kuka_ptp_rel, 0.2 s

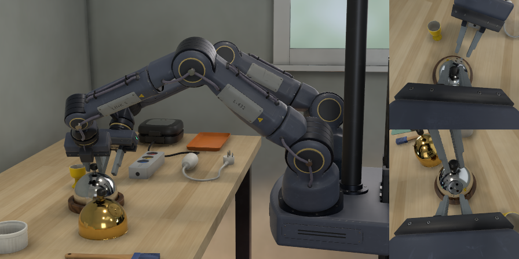R joints -17 66 -1 53 27 56 93, 624 107 78, 2 68 -73, 100 -3 -1, 26. L joints 6 47 -5 64 24 64 85, 632 181 111, 16 -60 -79, -97 -26 0, 21. Torso joints 501. Camera -90 1633 575, 28 -93 -22, -96 -29 -2

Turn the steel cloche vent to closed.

R: PTP_REL {A1 -0.27, A2 0.93, A3 0.07, A4 -0.44, A5 0.08, A6 -0.57, A7 0.05}
L: GRIP(0.0)
